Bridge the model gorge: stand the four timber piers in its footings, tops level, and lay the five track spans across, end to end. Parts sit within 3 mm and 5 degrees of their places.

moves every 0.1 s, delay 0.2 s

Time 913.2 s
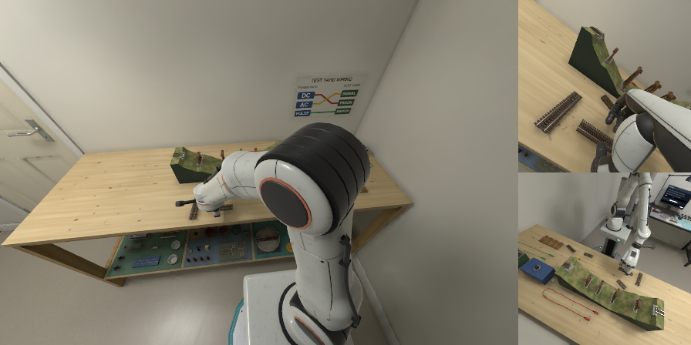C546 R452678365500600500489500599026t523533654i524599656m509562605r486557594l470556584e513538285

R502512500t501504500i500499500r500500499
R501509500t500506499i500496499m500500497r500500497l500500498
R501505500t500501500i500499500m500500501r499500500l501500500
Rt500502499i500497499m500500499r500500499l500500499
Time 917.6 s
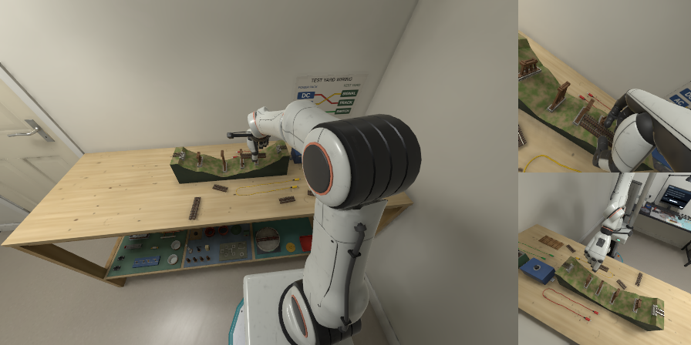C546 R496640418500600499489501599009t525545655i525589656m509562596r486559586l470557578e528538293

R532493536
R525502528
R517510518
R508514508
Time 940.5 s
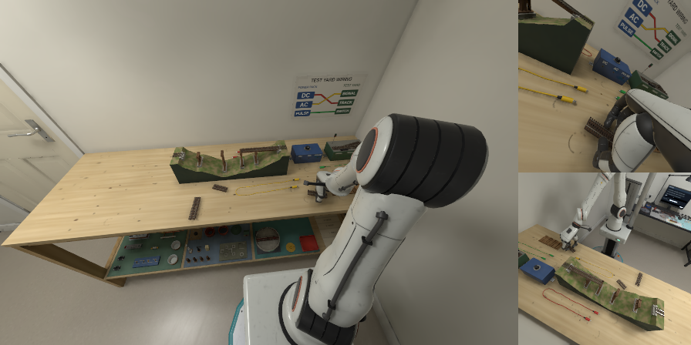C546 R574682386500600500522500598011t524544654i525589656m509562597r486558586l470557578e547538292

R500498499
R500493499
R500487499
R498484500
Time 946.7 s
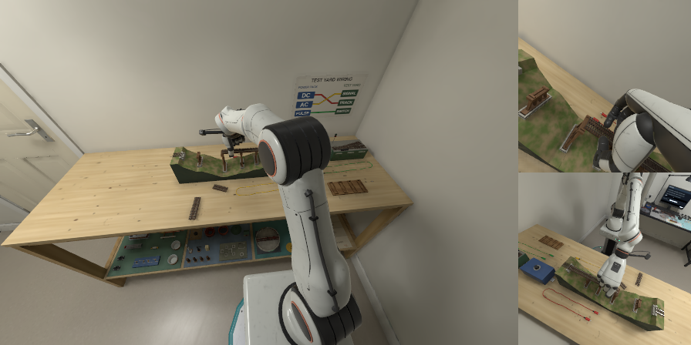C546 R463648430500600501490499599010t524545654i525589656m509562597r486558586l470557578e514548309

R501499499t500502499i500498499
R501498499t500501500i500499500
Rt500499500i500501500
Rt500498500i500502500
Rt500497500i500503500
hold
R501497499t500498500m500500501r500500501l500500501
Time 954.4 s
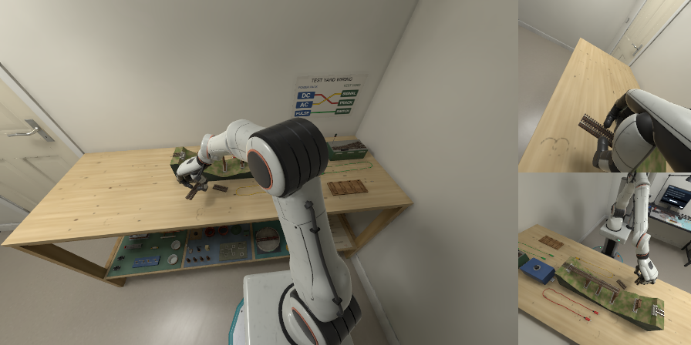C546 R426660382500600499406500535010t524544655i525588657m509562597r486558586l470557578e511545301

R506480525501517499500
R507481525501518499500
R506482525501518500500
R506483524501517500500
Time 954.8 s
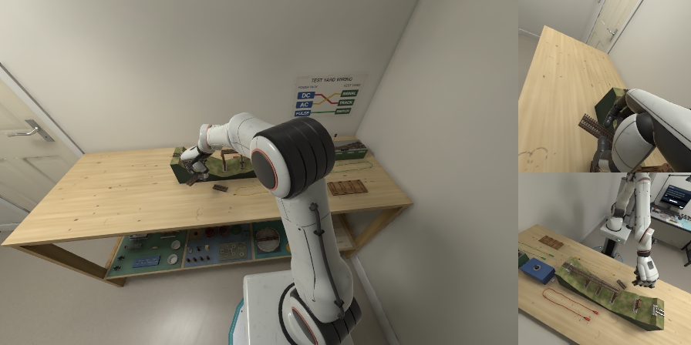C546 R428651393500600499420500559010t524544655i525588657m509562597r486558586l470557578e512544300

R507484525501518499500
R507485525501518499500
R506485525501518499500
R506486525501518499500
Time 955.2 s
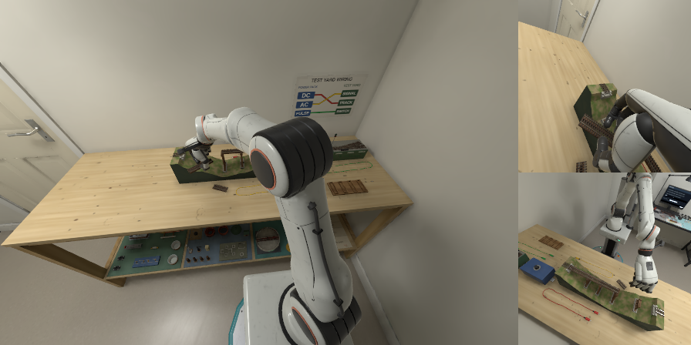C546 R431645404499600499438500579010t524544655i525588657m509562597r486558586l470557578e511545301

R507488524501517499500
R507489525501517499500
R506491525501518499500
R506494524501518499500
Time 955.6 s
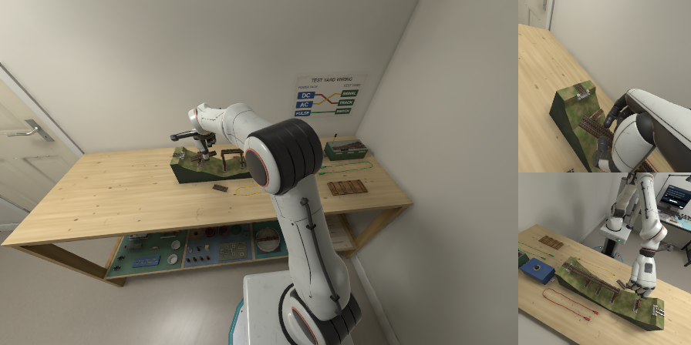C546 R433639416499600499461501592010t524544655i525588657m509562597r486558586l470557578e508548305

R506498522501517499500
R505505518501513499500
R503512512501508499500
R502515505501504499500
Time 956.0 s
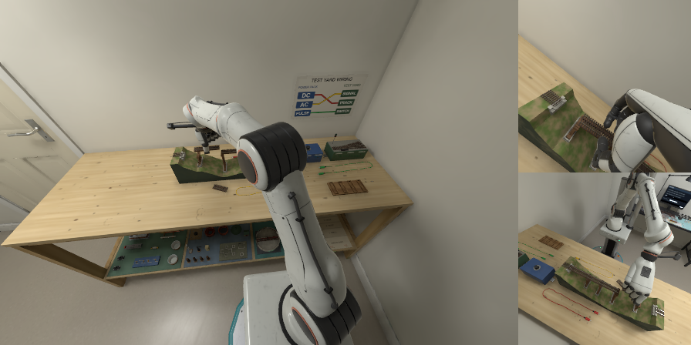C546 R435639426499600499485501599010t524544655i525588657m509562597r486558586l470557578e504553311

R501513500
R501507498
hold
R501499499
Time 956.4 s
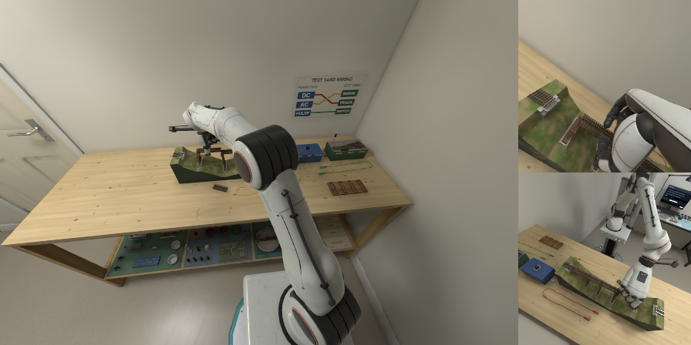C546 R436644427499600500489500599010t524544655i525588657m509562597r486558586l470557578e503555312

hold
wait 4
R501500499500500499500
R502501500501501498500
R502503500
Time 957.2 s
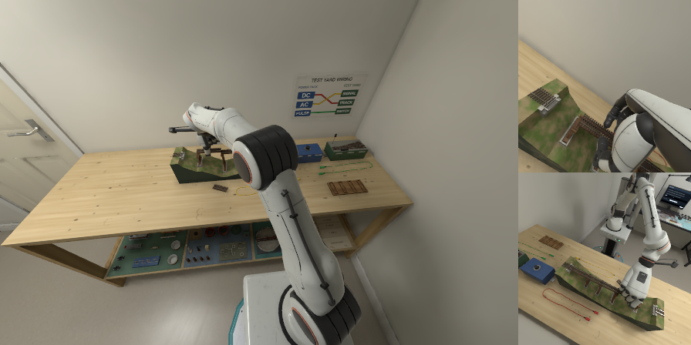C546 R436644427500600500489500599010t524544655i525588657m509562597r486558586l470557578e502555312

R502504500
R501505499
R501504499
R501504499
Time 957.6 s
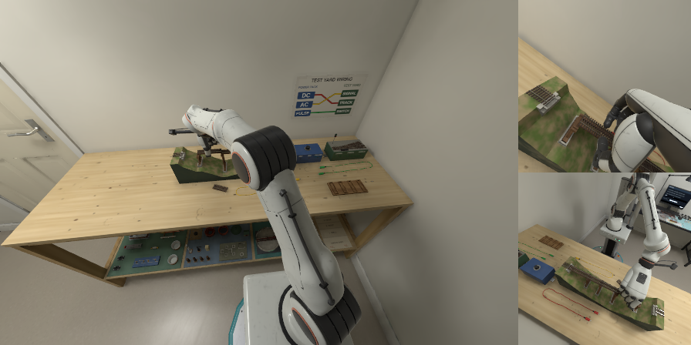C546 R436646428501600501489500599010t524544655i525588657m509562597r486558586l470557578e502555313

R502502500
R502501499
hold
hold
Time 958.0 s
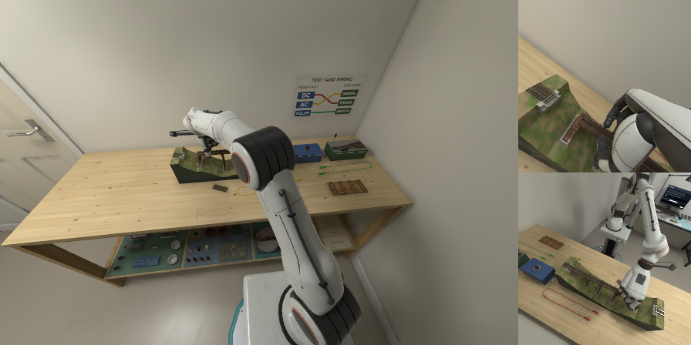C546 R436648428501600501489500599010t524544655i525589657m509562597r486558586l470557578e502556313

hold
R501499499t501502499i500498499
Rt500499500i500499500
Ri500501500
Rt500498500i500502500
Rt500497500i500503500
Rt500497500i500503500
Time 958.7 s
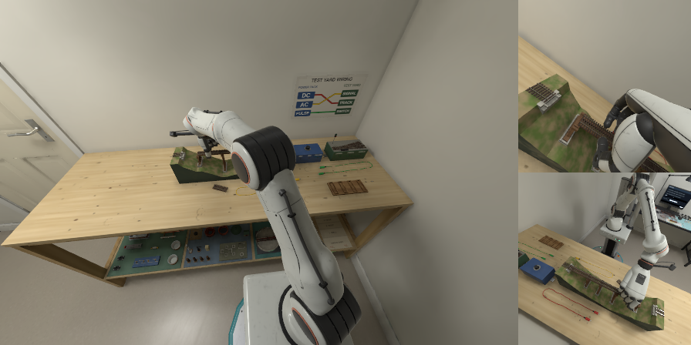C546 R436648427501600501489500599012t524543655i525589657m509562597r486558586l470557578e502556313

Ri499503500m500500503r500500503l500499502
R501496499m500500506l500498503
R501489499t500494500i499506499m500500507r500500503l501498504
R502481498t499493500i499507499r500500503l501500502
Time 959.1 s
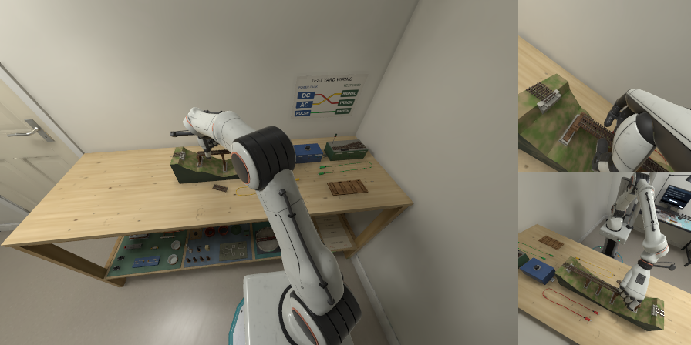C546 R436648427501600501489500599016t524540655i524593657m509562600r486558589l469556580e502556313

R504478488500503500500m500500503r500500503l501500503
R507480476500507500500t500498500r500500503
R510489461500511500500
R512500450499515500500
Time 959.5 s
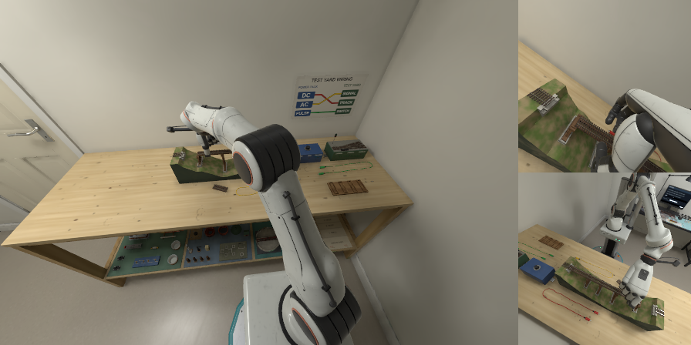C546 R437640423501600501494499600026t523533655i523600656m509562605r486558592l470555584e504551308

R512513447499516500500r500499501
R512522449499515500500
R511532455499513500500
R510540461499511499500
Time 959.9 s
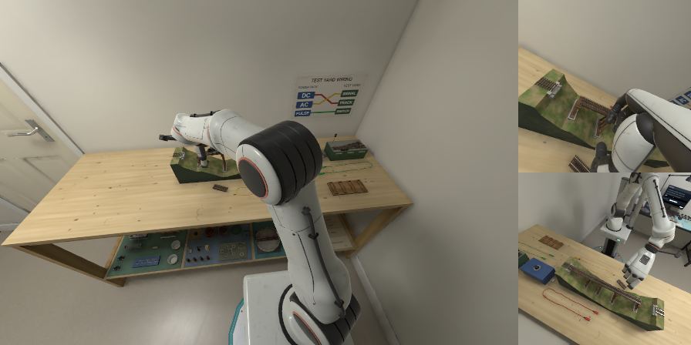C546 R442644402500600501516499599027t524533655i523600656m509562605r486557594l470555584e507544296

R507547472498508499500
R505550481498505499500
R503544490499503500500
R502535495
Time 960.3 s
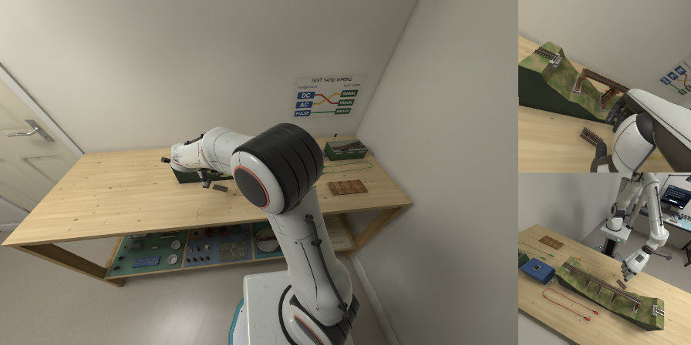C546 R445663389500600500529500596026t524533655i523600656m509562605r486557594l470555584e504545295

R502524498
R501515499
R501507499
hold
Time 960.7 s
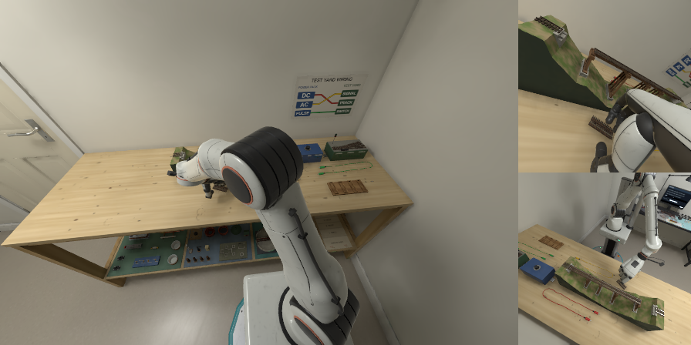C546 R445675388500600500530500595026t524533655i523600656m509562605r486557594l470555584e500548298

hold
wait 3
R501503499
R501508498
R502510498
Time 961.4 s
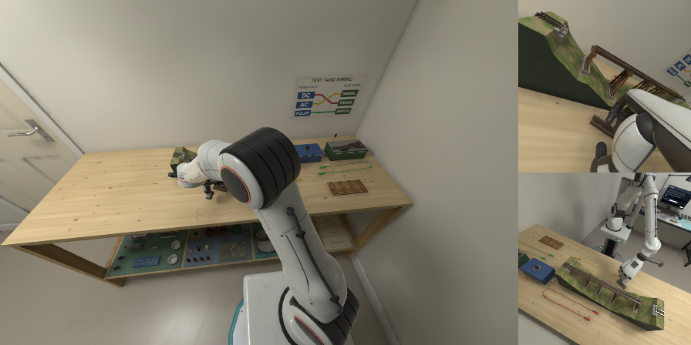C546 R445676388500600500530500595026t524533655i523600656m509562605r486557594l470555584e500548299

R502508499
R501504499
hold
R501499499
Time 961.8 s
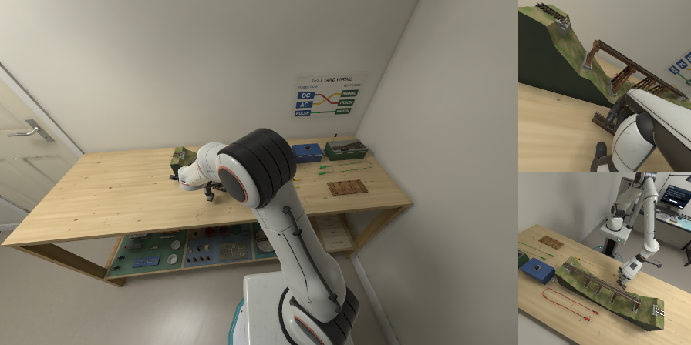C546 R445680388500600500530500595026t524533655i523600656m509562605r486557594l470555584e498549300

hold
hold
R501500500
R501502500
R501503499
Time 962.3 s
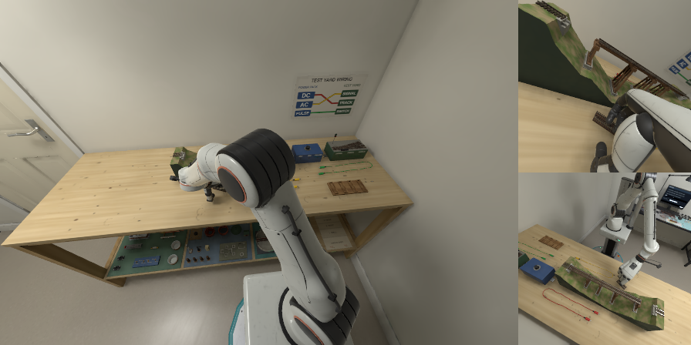C546 R445680388500600500530500595026t524533655i523600656m509562605r486557594l470555584e498549300

R501502499
R501502499
R501503499
R501503499
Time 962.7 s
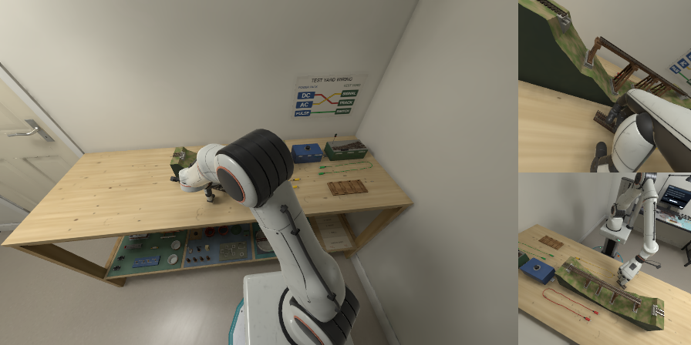C546 R445682388500600500530500595026t524533655i523600656m509562605r486557594l470555584e498550301

R501498499i500500501
hold
hold
hold
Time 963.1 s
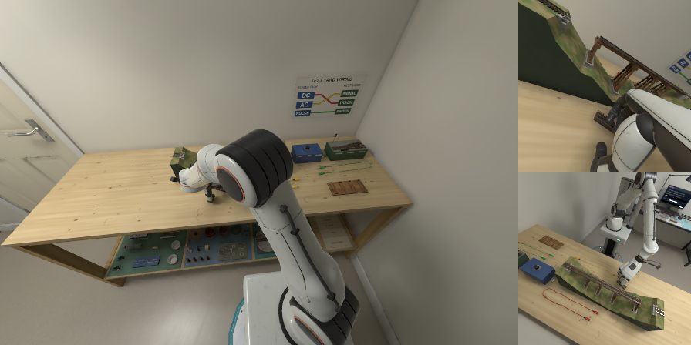C546 R445682388500600500530500595026t524533655i523600656m509562605r486557594l470555584e498550300

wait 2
R502500495
R504500491
R505500490
R505500490
R505500489
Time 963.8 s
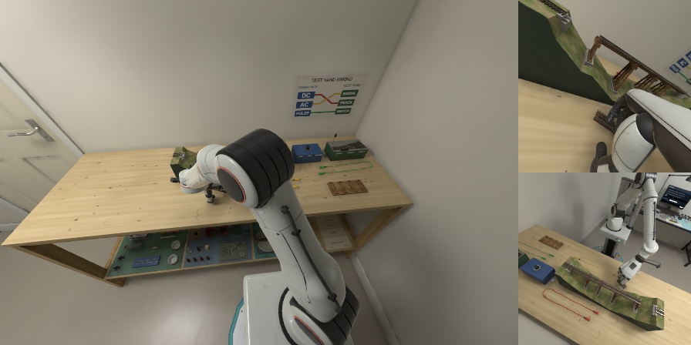C546 R446682386500600500530500595026t524533655i524600656m509562605r486557594l470555584e499549299

R505500489
R505500489
R505499491
R504494494
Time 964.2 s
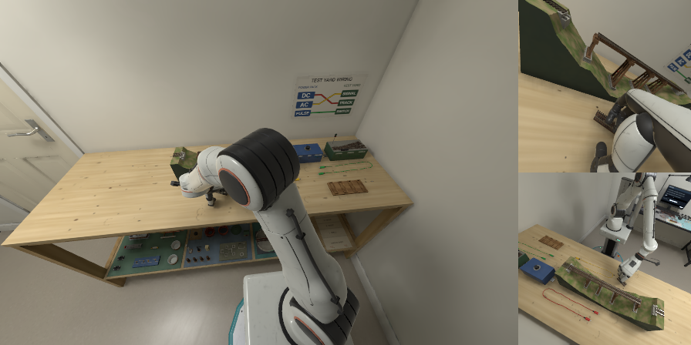C546 R448682382500600501530500595026t524533655i524600656m509562605r486557594l470555584e500547297

R502489499
R501488504
R503490509
R504493513
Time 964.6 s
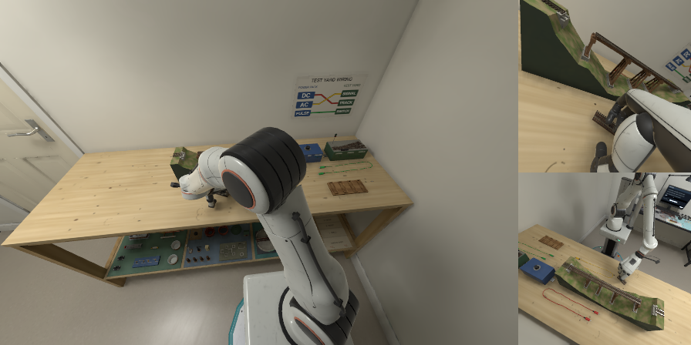C546 R449679380500600500530500595026t524533655i524600657m509562605r486557594l470555584e502546295

R505494515
R504495515
R504495513
R503497507
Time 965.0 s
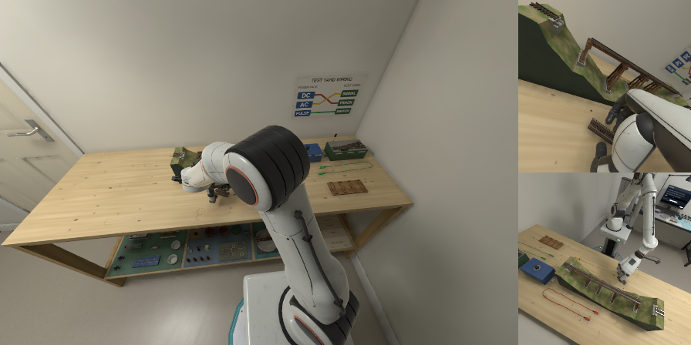C546 R450677386500600500530500595026t524533655i524600657m509562605r486557594l470555584e503546297

hold
hold
hold
hold
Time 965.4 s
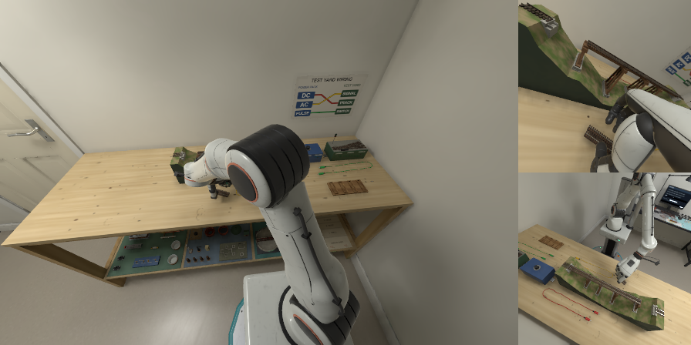C546 R451676389500600500530500595026t524533655i524600657m509562605r486557594l470555584e503546298

hold
R502504498500501500500
R503509497
R503512497500502500500
R502512498t500504500i500497500
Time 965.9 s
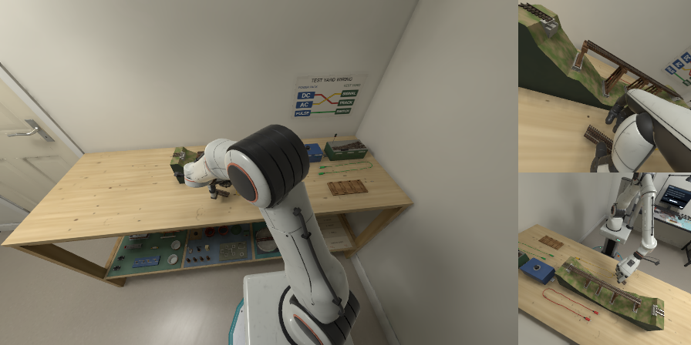C546 R451677388500600500531500595026t524533655i524600657m509562605r486557594l470555584e502547299

R502511498i500498499r500500499
R501509499t500506499i500496499m500500497r500501497l500501498
R501505499t500500499i500499500m499500500r500501500l500501500
Rt500502499i500497499m500500499r500500499l500500499
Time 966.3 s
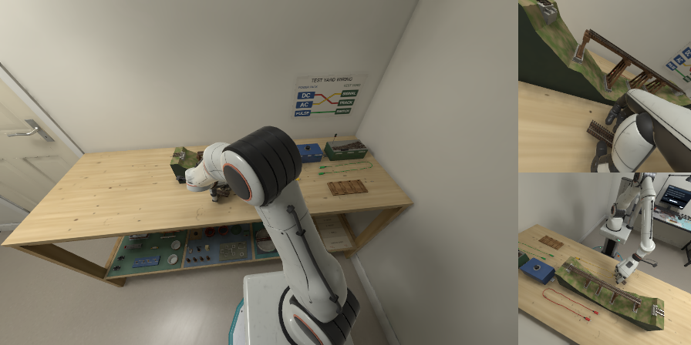C546 R452683388500600500532500595022t524537655i524598656m509562605r486557593l470555584e500549300

Rt500499500i500499500m500500502r500500502l501499501
Rt500501501i500498501
Rt501506501i501493501r500500501
Rt500511501i501489501
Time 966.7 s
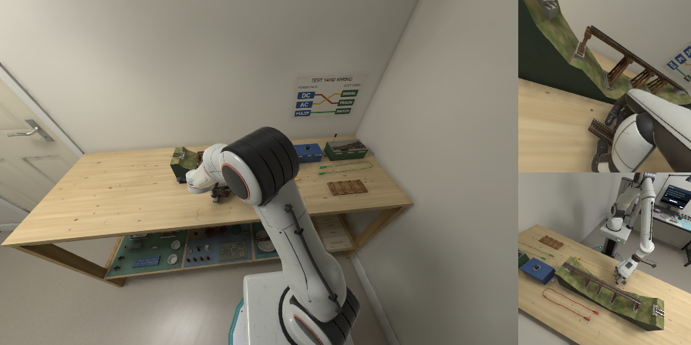C546 R452684388500600500532500595019t524538654i524595656m509562605r486557594l470555584e500549301

Rt500502499i500498499m500500499r500500499
Rt500502498i500499497m500500496r500500496l500501497
Rt501501498m500500495
Rt501503499i501497499m500500496r500500496l501501497
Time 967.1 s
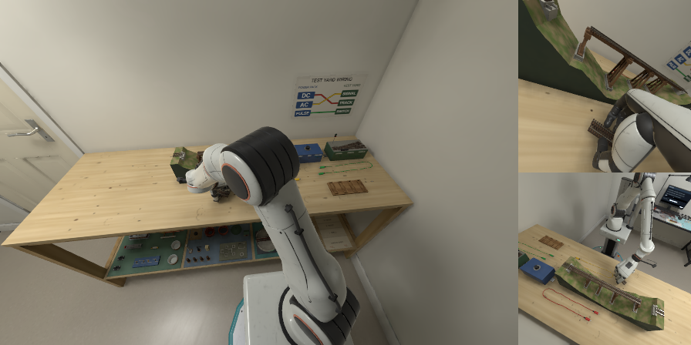C546 R452683388500600500532500595012t524543654i525591656m509562604r486557592l470555583e500549301

R501498499i500498500m500500496r500501497l500501497
R501497500m500501497r500501497
R501497500i500498500
R501497499i500497500r500501498l501500499
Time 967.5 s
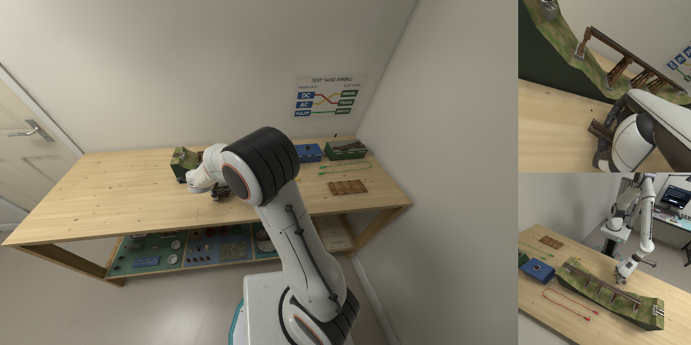C546 R452683388500600500532500595011t525544654i525590655m509562598r486558588l469557579e500549300

R501497499t500502500m500500499
hold
Rt500503499i500497499
hold
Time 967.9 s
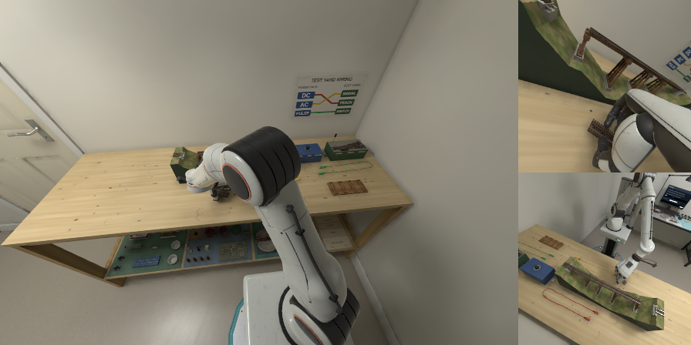C546 R452682388500600500532500595011t524544654i525589656m509562597r486559586l470557578e500549300

R501498499
R501493499
R501485499
R500476500
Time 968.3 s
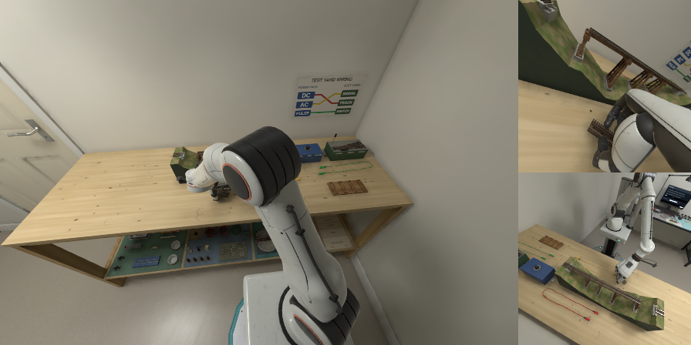C546 R452681387500600500532500595011t524544654i525589656m509562597r486559586l470557578e501548300

R498468502
R495461505500498500500
R490454508500497500500
R485453513500495500500
